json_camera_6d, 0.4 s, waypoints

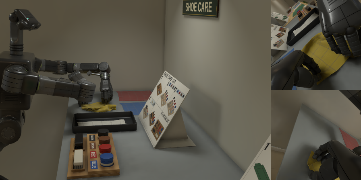R -338 85 1976, 0 96 28, 20 -27 94, 32, tips 14 23 125, 21 69 126, 4 70 125, -12 68 122, -28 70 109. L -201 72 2013, 0 97 23, -15 -23 96, 1, tips 15 -40 124, 21 -55 125, 4 -57 126, -12 -51 122, -28 -53 109. Base. Camera 602, 0 -97 -25
{"right": {"position": [-0.338, 0.085, 1.976], "rotation": [-0.980, -0.051, 0.194, 0.201, -0.273, 0.941], "gripper": 0.032, "thumb": [0.014, 0.023, 0.125], "index": [0.021, 0.069, 0.126], "middle": [0.004, 0.070, 0.125], "ring": [-0.012, 0.068, 0.122], "little": [-0.028, 0.070, 0.109]}, "left": {"position": [-0.201, 0.072, 2.013], "rotation": [-0.989, 0.034, -0.141, -0.145, -0.232, 0.962], "gripper": 0.001, "thumb": [0.015, -0.040, 0.124], "index": [0.021, -0.055, 0.125], "middle": [0.004, -0.057, 0.126], "ring": [-0.012, -0.051, 0.122], "little": [-0.028, -0.053, 0.109]}, "base": [0.000, 0.000, 0.000]}

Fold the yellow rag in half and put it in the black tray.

{"right": {"position": [-0.338, 0.087, 1.977], "rotation": [-0.980, -0.051, 0.195, 0.201, -0.276, 0.940], "gripper": 0.000, "thumb": [0.018, 0.055, 0.115], "index": [0.020, 0.052, 0.121], "middle": [0.004, 0.061, 0.122], "ring": [-0.012, 0.063, 0.122], "little": [-0.027, 0.064, 0.109]}, "left": {"position": [-0.201, 0.072, 2.013], "rotation": [-0.989, 0.034, -0.141, -0.145, -0.231, 0.962], "gripper": 0.000, "thumb": [0.015, -0.041, 0.124], "index": [0.021, -0.054, 0.125], "middle": [0.005, -0.057, 0.126], "ring": [-0.012, -0.051, 0.122], "little": [-0.028, -0.053, 0.109]}, "base": [0.000, 0.000, 0.000]}
